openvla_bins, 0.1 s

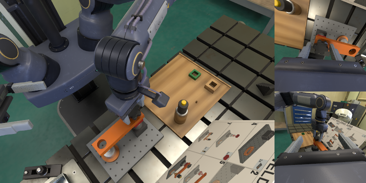R -229 26 410, 99 -14 5, 13 67 -73, 110. L -11 56 523, 10 51 85, -60 72 -36, 56. Camera 625, -10 -52 -85

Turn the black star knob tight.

128 128 128 128 128 128 255 128 128 128 124 107 93 130
